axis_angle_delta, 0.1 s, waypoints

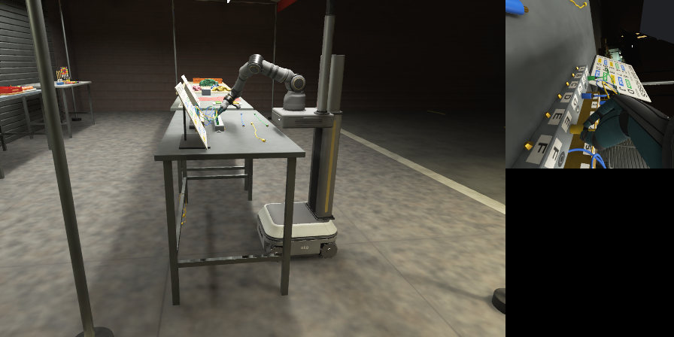R 520 -140 882, 62 -2 -79, 24 96 16, 0, tips 10 33 103, 13 49 106, 5 37 58. Base. Camera 621 1943 1203, -15 -94 -31, -99 15 2

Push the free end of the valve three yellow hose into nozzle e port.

position: 0.0 0.0 -0.2; rotation: -0.73 0.67 -0.11 0.9; gripper: 0.0; thumb: 0.3 0.4 -0.1; index: 0.1 -0.8 -0.2; middle: 0.0 0.0 0.0
base: 0.0 0.0 0.0
